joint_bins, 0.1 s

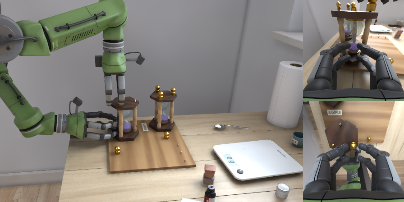R joints -35 -11 84 29 135 127 -101, 442 60 159, 0 0 -100, 2 -100 0, 23, tips 18 -19 146, 18 20 147, -18 19 147, -18 -19 147. L joints -51 -24 5 87 69 66 3, 437 86 49, 98 11 -16, 11 -99 1, 13, tips 18 15 146, 18 -15 146, -18 -14 147, -18 15 147. Torso joints 728. Base. Camera 414 -733 506, 16 90 -41, 99 -16 4

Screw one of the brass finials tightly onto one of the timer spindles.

129 128 128 128 127 130 99 30 128 130 128 128 126 128 128 126 128 128 130 128 128 128 128 128 128 128 128 28 128 128 128 128 128 128 128 128 128 128 128 128 128 128 128 128
